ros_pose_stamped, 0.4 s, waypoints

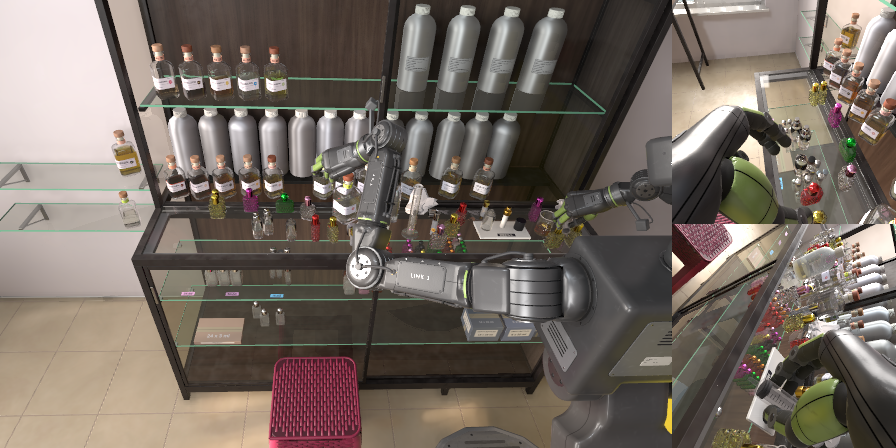R 491 -143 150, 39 -1 -92, 7 100 2, 15, tips 17 32 124, 24 62 125, 7 61 125, -10 43 56, -22 42 51. L 535 525 303, 58 3 -82, 11 -99 4, 62, tips 15 -8 124, 24 -85 125, 7 -85 125, -10 -40 66, -21 -39 59. Base. Camera -431 586 913, 77 -6 -64, -5 -100 3
right_pose: {position: {x: 0.4906, y: -0.1432, z: 0.1501}, orientation: {x: 0.037, y: 0.979, z: 0.003, w: 0.200}}
right_gripper: {position: 0.0150}
right_thumb: {thumb_x: 0.0166, thumb_y: 0.0317, thumb_z: 0.1240}
right_index: {index_x: 0.0241, index_y: 0.0622, index_z: 0.1249}
right_middle: {middle_x: 0.0069, middle_y: 0.0612, middle_z: 0.1252}
right_ring: {ring_x: -0.0098, ring_y: 0.0427, ring_z: 0.0561}
right_little: {little_x: -0.0221, little_y: 0.0421, little_z: 0.0510}
left_pose: {position: {x: 0.5355, y: 0.5254, z: 0.3028}, orientation: {x: 0.951, y: 0.060, z: 0.303, w: 0.003}}
left_gripper: {position: 0.0622}
left_thumb: {thumb_x: 0.0154, thumb_y: -0.0080, thumb_z: 0.1243}
left_index: {index_x: 0.0238, index_y: -0.0852, index_z: 0.1253}
left_middle: {middle_x: 0.0065, middle_y: -0.0853, middle_z: 0.1254}
left_ring: {ring_x: -0.0096, ring_y: -0.0404, ring_z: 0.0655}
left_little: {little_x: -0.0209, little_y: -0.0388, little_z: 0.0595}
base: {forward: 0.0000, left: 0.0000, turn_left: 0.000}

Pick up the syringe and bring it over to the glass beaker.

right_pose: {position: {x: 0.4895, y: -0.1430, z: 0.1507}, orientation: {x: 0.037, y: 0.979, z: 0.002, w: 0.201}}
right_gripper: {position: 0.0000}
right_thumb: {thumb_x: 0.0168, thumb_y: 0.0527, thumb_z: 0.1169}
right_index: {index_x: 0.0224, index_y: 0.0516, index_z: 0.1214}
right_middle: {middle_x: 0.0059, middle_y: 0.0496, middle_z: 0.1203}
right_ring: {ring_x: -0.0099, ring_y: 0.0429, ring_z: 0.0560}
right_little: {little_x: -0.0218, little_y: 0.0422, little_z: 0.0510}
left_pose: {position: {x: 0.5342, y: 0.5258, z: 0.3034}, orientation: {x: 0.951, y: 0.060, z: 0.304, w: 0.004}}
base: {forward: 0.0336, left: -0.0300, turn_left: -0.005}
